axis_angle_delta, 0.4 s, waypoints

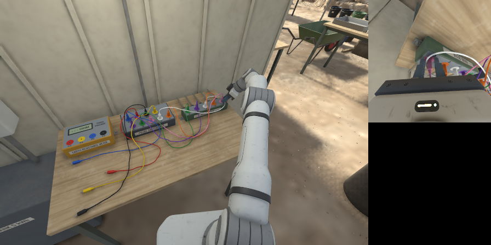R 811 -191 72, 28 42 -86, -85 53 -1, 24. Base. Camera 4 142 732, 69 -7 -72, -9 -100 0

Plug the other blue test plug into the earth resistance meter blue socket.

position: -2.8 -1.2 14.7; rotation: 0.18 0.71 -0.68 13.5
base: 0.0 0.0 0.0
